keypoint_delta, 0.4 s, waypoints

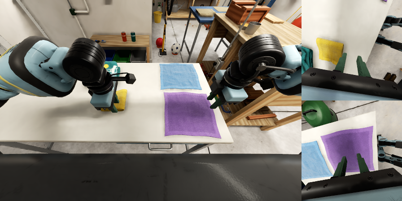R 252 340 232, 0 100 6, 0 6 -100, 31. L -142 339 214, 0 100 8, 1 8 -100, 32. Base. Head 0 55. Camera 1303, 0 82 57, 100 0 0

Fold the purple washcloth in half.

R500500500 L500500500 B499436501
